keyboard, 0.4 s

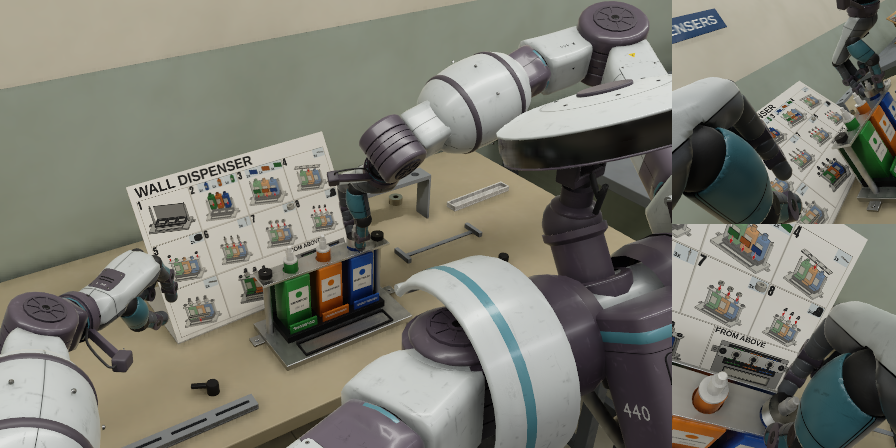R 23 706 1123, -1 100 -1, -29 1 96, 14, tips 21 34 153, 24 82 155, 9 54 84. L -273 657 854, 19 81 55, -27 58 -77, 4, tips 21 -41 153, 24 -76 155, 8 -54 93. Base. Camera 1671, -1 52 85, 100 2 0

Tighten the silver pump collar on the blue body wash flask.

R> r1 s1 e7 x14 index 0 1 0 middle 0 0 -3
